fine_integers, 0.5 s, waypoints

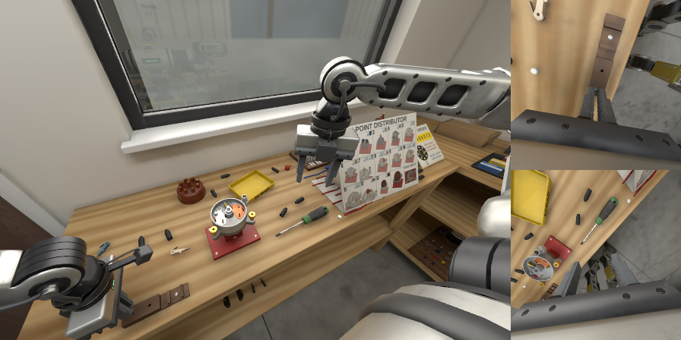R 330 -300 242, 0 0 -100, -61 -79 0, 56. L 337 163 47, 0 0 -100, -100 1 0, 8. Base. Head -27 38. Camera 117 -38 506, 71 -35 -61, -45 -89 0
32981,-29957,24223,29706,-10163,-21,5591,33657,16293,4673,-22121,22298,-41,792,0,0,0,-4647,6619

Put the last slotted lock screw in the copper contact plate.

32988,-30006,24263,29718,-10167,-4,5591,38694,1025,15156,-22250,22152,37,0,-2,-3,0,-4645,6620
